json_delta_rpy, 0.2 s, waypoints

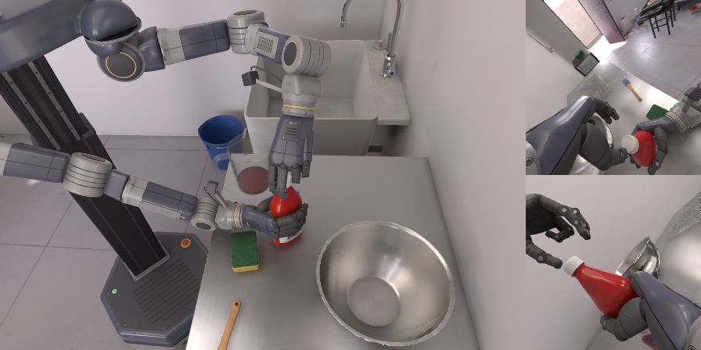R 535 356 120, 23 97 8, 96 -24 12, 23, tips 18 24 123, 20 68 123, 4 56 127, -12 58 120, -27 69 109. L 542 310 249, 0 0 -100, -55 84 0, 52, tips 15 -12 124, 25 -78 127, 6 -80 127, -10 -40 64, -22 -40 56. Camera 906 17 793, -55 37 -75, 62 78 -8

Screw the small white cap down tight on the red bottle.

{"right": {"position": {"x": 0.8, "y": 0.2, "z": 0.7}, "rotation": {"roll": 0.0, "pitch": 0.0, "yaw": -0.5}, "grip": 0.55, "thumb": {"thumb_x": -2.0, "thumb_y": -15.0, "thumb_z": 1.0}, "index": {"index_x": 0.0, "index_y": 20.0, "index_z": 2.0}, "middle": {"middle_x": 0.0, "middle_y": 23.0, "middle_z": -2.0}, "ring": {"ring_x": 0.0, "ring_y": 19.0, "ring_z": 1.0}, "little": {"little_x": 0.0, "little_y": 15.0, "little_z": 0.0}}, "left": {"position": {"x": -2.3, "y": 2.2, "z": 0.1}, "rotation": {"roll": 0.0, "pitch": 0.1, "yaw": 8.0}, "grip": 0.62, "thumb": {"thumb_x": -0.1, "thumb_y": 3.0, "thumb_z": -0.3}, "index": {"index_x": -1.5, "index_y": -5.3, "index_z": -1.0}, "middle": {"middle_x": 0.1, "middle_y": -3.8, "middle_z": -1.0}, "ring": {"ring_x": 0.0, "ring_y": 0.0, "ring_z": 2.0}, "little": {"little_x": 0.0, "little_y": 0.0, "little_z": 2.0}}}
